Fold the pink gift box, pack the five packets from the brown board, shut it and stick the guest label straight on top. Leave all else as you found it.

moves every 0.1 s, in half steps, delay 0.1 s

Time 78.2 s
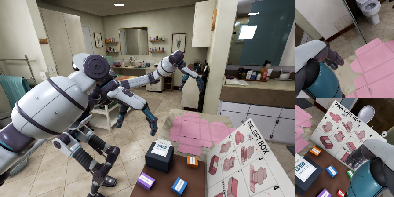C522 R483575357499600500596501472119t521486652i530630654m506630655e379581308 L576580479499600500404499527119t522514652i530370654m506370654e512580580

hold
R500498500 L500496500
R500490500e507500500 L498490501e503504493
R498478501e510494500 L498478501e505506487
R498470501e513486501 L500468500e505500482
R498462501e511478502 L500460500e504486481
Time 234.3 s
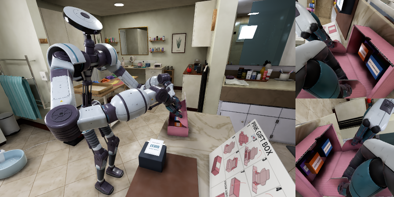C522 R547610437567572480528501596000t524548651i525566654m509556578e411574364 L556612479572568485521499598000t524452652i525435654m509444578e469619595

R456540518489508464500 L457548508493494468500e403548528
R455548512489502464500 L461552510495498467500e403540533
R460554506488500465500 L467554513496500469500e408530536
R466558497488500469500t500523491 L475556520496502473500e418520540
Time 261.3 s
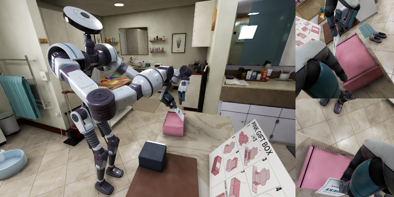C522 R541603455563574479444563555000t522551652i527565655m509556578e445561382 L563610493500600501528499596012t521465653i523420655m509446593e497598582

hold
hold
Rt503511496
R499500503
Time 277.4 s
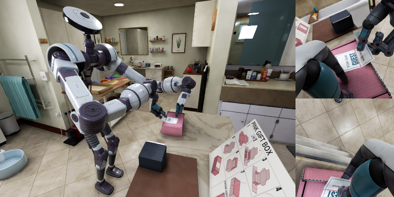C522 R524625461569565469459572557002t521542653i524573655m509554593e434576379 L552625472480598507530499595011t522465653i523421655m509446592e499597569

R502494499t500504500i501495500
R503496498t500504500i501495500
Rt500504500i501495500
Rt500504500 Lt500499499i499497500
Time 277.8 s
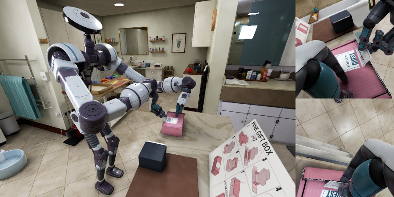C522 R524624461569565468459572556000t521547653i525568655m509554593e434575379 L552625472480598507530499595011t522464653i523421655m509446592e499597569

Rt500502500
Rt501509497i502489496m500500498
Rt502520492i503478491m500499496
Rt504527488i505472486 Lt500499500i499497500
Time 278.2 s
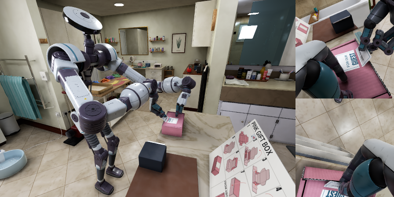C522 R524624461569565469459572556000t521549653i527564655m509554592e434575379 L552625472480598507530500595011t522464653i523420655m509446592e499597569

Rm500500496 Li500501500
Rt504526489i496474487m500500496 Lt500496499i501506499m500500498
R507498503501500502500t508525489i502474487m500500496 Lt500491498i501510498m500501496
R513496501503500508500t510526489i504474488m500500496 Lt501489498i502511497
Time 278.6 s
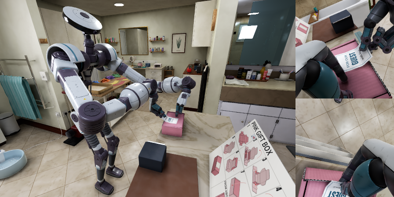C522 R523624461569565468459571557000t517551652i527562654m509553586e434575379 L551626472480598507530499595005t522461652i524425654m509446590e499598569

R516494499505500511500m500500496 Lt500493499i501506499m500500496
R518494498506498513500 Lt499506502i498490502m500500503
R513494498506498513500t511526489m500500497 Lt499510503m500500503
R511494498504500509500 Lt499512503
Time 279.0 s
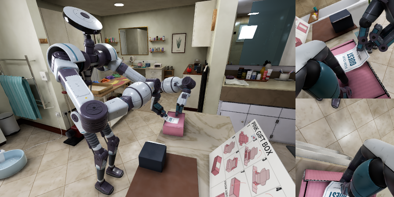C522 R525623460564571471454566559000t517551652i525562654m509554582e436574380 L552626472480598507530499595001t522457652i524426654m509447590e499597569

Rt512526489i505475488m500501498 Lt499511502i499494501m499499502
Lt499511502
Rt513526489m500502499 Lt499511502i499496501
L503502501500500500500t499511502
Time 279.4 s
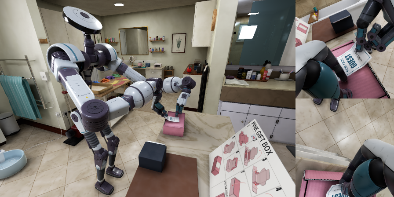C522 R526623460562573471452564560000t516551652i526562654m509555580e437573380 L552625472480598507530499595008t522462653i523420654m508446592e499597569

R502500499 Lt499511502
R502500499 Lt499509501
Lt499505501i500501500
L499504503i500502500
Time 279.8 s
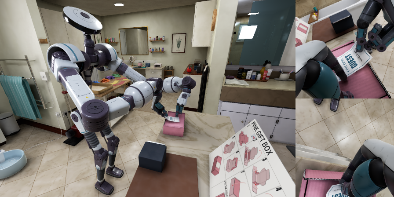C522 R526622460562573471452564560000t516551652i526562654m509556579e437573380 L552625471481598507530499595017t522469654i523418655m508446593e499597569

R503498501t515526489i505476489m500500499 Lt498502500
R509488499501500502500 L499506503t499501500
R514478495 L501508502t499500500
R518474495501500502500 Lt499499500
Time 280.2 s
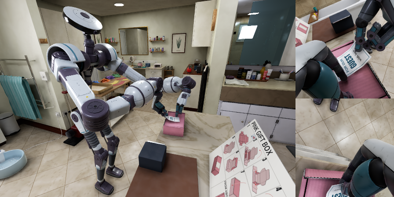C522 R527621460562573472452564560000t517551652i525562654m509556578e437573380 L552625472481598507530499595016t521469654i523419655m508446593e499597569

R520474494501498502500
R524468493501500502500t516526489i505477489 Lt499498499
R528464491 Lt499497499
R532460490501502502500
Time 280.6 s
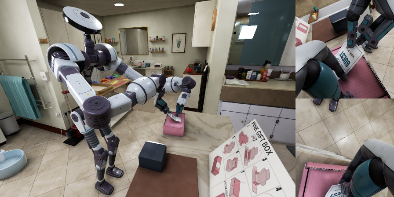C522 R532614459561574472451563561000t517551652i525562654m509556578e441569381 L552625472481598508530499595015t521468654i523420655m508446593e499597569

R535456488501504502500 L502502503t499496499
R536452489500504500500t517527488 L511488509498498501500
R532460490 L522472519498496501500t500497499
R520474494500502500500 L530460523498496501500t501499500
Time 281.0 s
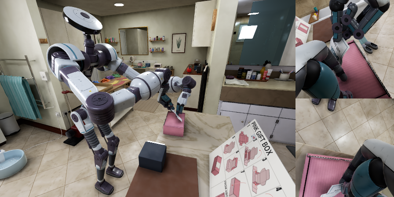C522 R539605456560574471452563562000t517551652i525562654m509556578e445564382 L554623473480598507529499596011t520464653i523419655m508446593e500596570

R506492498 L533460523498496501500
Rt518527488 L538460523
R500502500499500498500 L538462520
L525476512
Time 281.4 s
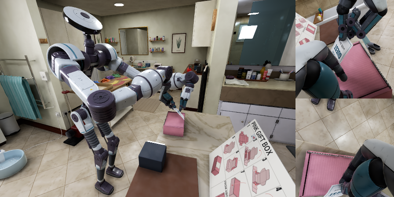C522 R540604456560575471453562562000t517551652i525562654m509556578e446563383 L560615477480598505527500596011t521464653i523419655m508446593e503593570

hold
hold
Rt519527488
hold
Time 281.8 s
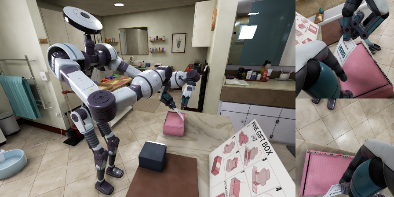C522 R540604456560574471453563562000t517551652i525562654m509556578e446563383 L562614478480598505527500596011t521464653i523419655m508446593e505590570

hold
hold
R497504499
hold
L499502498
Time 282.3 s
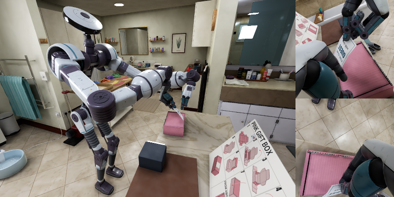C522 R539604456560574471453563562000t517551652i525562654m509556578e445563383 L562614478480598505527500596011t521464653i523419655m508446593e505590570

R500500500
hold
Rt519526489i505478490
R500500500503502501500t516521492i503483493
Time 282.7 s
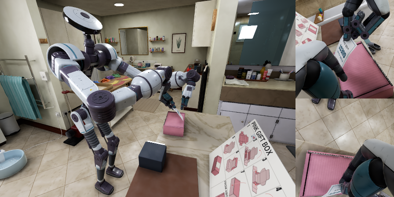C522 R539604456560574471453563562000t517551652i525562654m509556578e445563383 L562614478480598505527500596011t521464653i523419655m508446593e504590570

R500498500504504499500t514517494i502486494
R501498497506504498500t513514495i502488495
R501498497508504497500t512511496i502490496
R499498496508504497500t511510497i501491497
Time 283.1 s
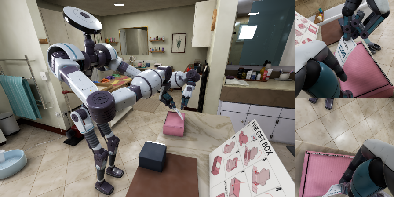C522 R539604456560575471454561565000t517551652i525563654m509556578e445564382 L562614478480598505527500596011t521464653i523419655m508446593e504590570

R501496497508504497500t511509498i501492497
R502496499506504498500
Rt510508498i501493498
hold
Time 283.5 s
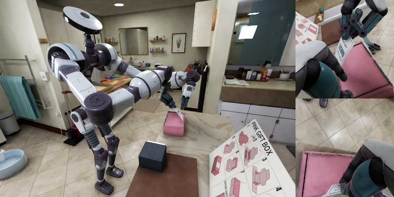C522 R539603455560575473458558569000t517551652i525563654m509556578e443565381 L562614478480598505527500596011t521464653i523419655m508446593e504590570

hold
hold
R496514501503504498500i501494498
R493526500507508495500
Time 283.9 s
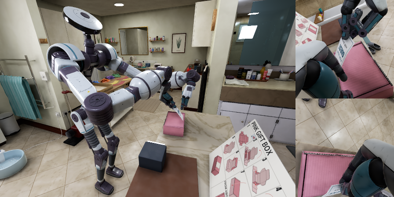C522 R540603455560575473458558569000t517550652i525563655m509556578e443565381 L562614478480598505527500596011t521464653i523419655m508446593e504590570

R492532498506508498500
R494524499504506499500
R497518499
R497520502502500499500
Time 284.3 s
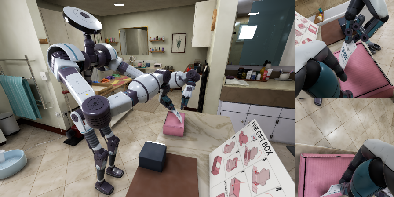C522 R538608455560575473462556573000t517550652i526563655m509556578e440569380 L562614478480598505527500596011t521464653i523419655m508446593e504590570

R492518503501500497500
R488518504499500496500
R483518504498500494500
R483522507498500494500
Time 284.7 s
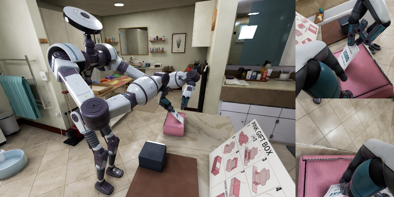C522 R537612456561574473463557574000t518550652i526563655m509556578e438571379 L562614478480598505527500596011t521464653i523419655m508446593e504590570

R483526507498500494500
R485528503498500494500
R489518502
hold
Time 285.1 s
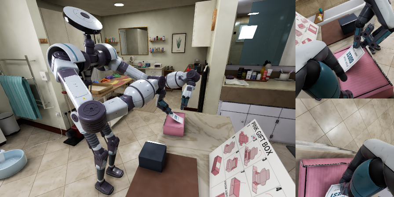C522 R533617457565571472466560573000t518550652i526563655m509556578e433575378 L562614478480598505527500596011t521464653i523419655m508446593e504590570

hold
hold
hold
R496510501499500498500 L495504475
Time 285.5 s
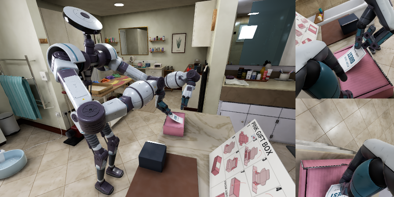C522 R533617457565571472466560573000t518550652i526563655m509556578e433575378 L562614478480598505527500596011t521464653i523419655m508446593e504590570

R494520502498500497500 L488508447
R491528501498500494500 L483512429
R493524500498500494500 L485510435
R496514501 L489504459
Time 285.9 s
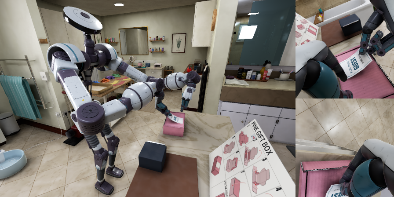C522 R532620457566569471467561572000t518550652i526563655m509556578e432577378 L560615470479598505527500596011t521464653i523419655m508446593e505590564

hold
R501500502
hold
hold
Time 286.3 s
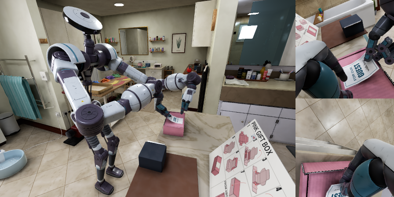C522 R532622458567568471468562572000t518550652i526563655m509556578e431578378 L559616465480598506527500596011t521464653i523419655m508446593e504591561

L492510474
L480520450
L473526436
L477524443
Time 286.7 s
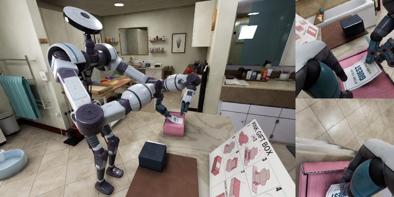C522 R532622458567568471468562572000t518550652i526563655m509556578e431578378 L557618460480598505527500596011t521464653i523419655m508446593e504591558

L484526460
L492528481
L498530497
L500526500
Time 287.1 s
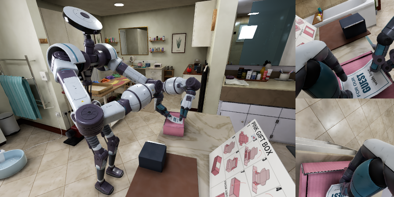C522 R532622457567568471468562572000t518550652i526563655m509556578e431578378 L554624452480598506527500596011t521464653i523419655m508446593e502594552

L500516500
hold
L500512500t499501501
Rt507506499i501495498
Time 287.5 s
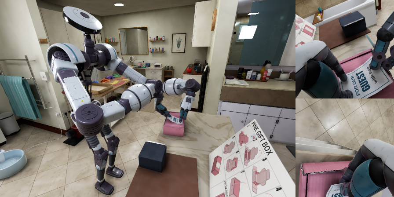C522 R532622458567568471468562572000t518550652i526563655m509556578e431578378 L554625452480598505527500596011t522464653i523420655m508446593e502594552

Rt502502500i500498500
Rt500499500i500501500
Li500500499
Ri500501500
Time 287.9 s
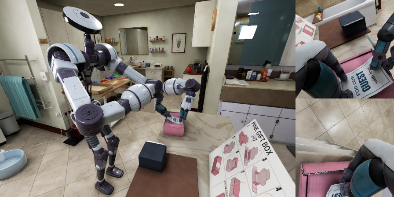C522 R532622458567568471468562572000t517548653i526563655m509556578e431578378 L554625452480598506527500596011t522464653i523420655m508446593e502594552

Rt501500500i499503501
Rt502498500i499507501
Rt503493500i499511499m500499504 Lt498502500i500499501
Rt504492500i498514499m500499507 Lt498502500
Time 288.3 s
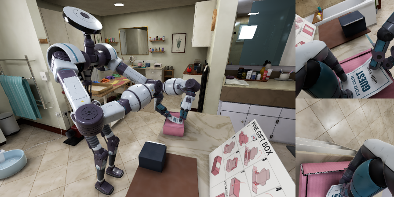C522 R531622457567568471468562572000t517547653i525564655m509556578e431578378 L554625452480598506527499596010t522464653i523420654m508446593e502594552

Rt503495501i498516498m500500507 Lt498502500
Rt502500501i498512499m500501506
R501496497m500501505
R501494494t500497500i498508499m500500503
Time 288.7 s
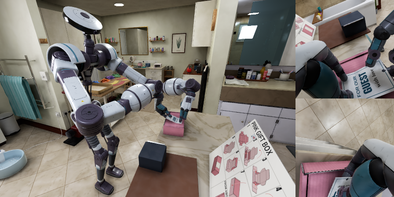C522 R532622457567568471468562572007t521540653i523580653m509555586e431578378 L554625452480598506527500596011t522465653i524420655m508446593e502594552

R501494494i499506500m500500503 Lt497501500
Rt500496500i499503500 Li499499500
Ri499500501m500500502
R501500502i499498501 Lt496501500
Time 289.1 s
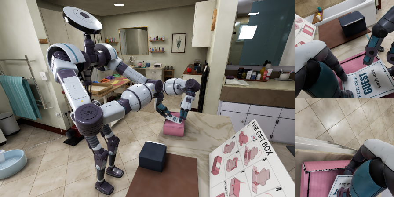C522 R532621456567568471468562572013t521538653i523587653m509555591e431577378 L554625452480598506527500596012t522465653i523420655m508446593e502594552

Ri500497501m500499502
Ri500496501
Ri500496501
Ri500495500
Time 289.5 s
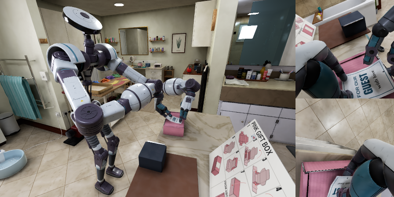C522 R532621457567568471468562572012t521537653i523584655m509554593e431577378 L554625452480598506527500596012t522465653i523420655m508446593e502594552

hold
Ri500495499
hold
R501502494i500495499 Lt496501501
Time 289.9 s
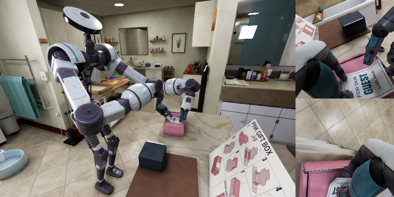C522 R532621457567568471468562572011t521537653i523582655m509554593e431577378 L554625452480598506527500596012t522464653i523419655m508446593e502594552

R502500492
R501500487
R501500487i500495499 Lt495501500
R500502486
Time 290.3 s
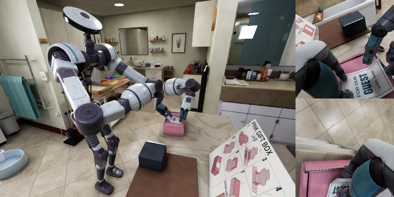C522 R532621456567568471468562572011t521537653i523581655m509554593e431577377 L554625452480598506527500596011t522463654i523419655m508446593e502594552

R501502487i500494499 Lt496503500i500501500
R503502486
R502500489
Ri500495498 Lt498505500
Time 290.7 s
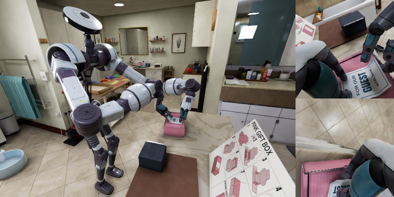C522 R532621454567568471468562572010t521537653i523580655m509554593e430577376 L554625452480598506527500596009t520462653i523420655m508446593e502594552

hold
hold
Ri500496499 Lt498505501i500499500
Ri500499500 Lt499505501
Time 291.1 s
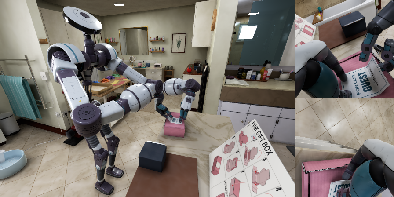C522 R532621454567568471468562572009t521537653i523578654m509554593e429577376 L554625452480598506527500596010t520463652i523421655m508446593e502594552

Ri499503501
Lt499505502
R504502502 Lt499506502
Ri500501500
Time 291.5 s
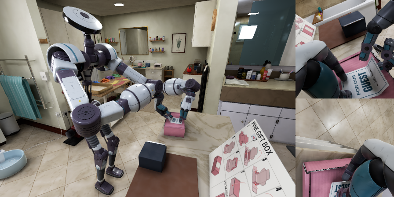C522 R532621453567568471468562572009t521537653i523578655m509554593e429577376 L554625452480598506527500596010t520463653i523420655m508446593e502594552

hold
Lt500506501
Lt500507501
hold
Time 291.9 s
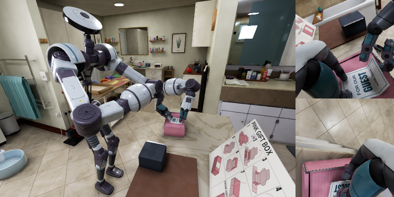C522 R532621453567568471468562572009t521537653i523579655m509554593e430577376 L554625451480598506527500596010t521463653i523420655m508446593e502594552

R502502503498496501500 L499502506499498503500
R503502508495492503500 L500484507499492503500
R505502511492490506500 L500474524498492501500t500506501
R505500514490488507500 L499478552t501499500
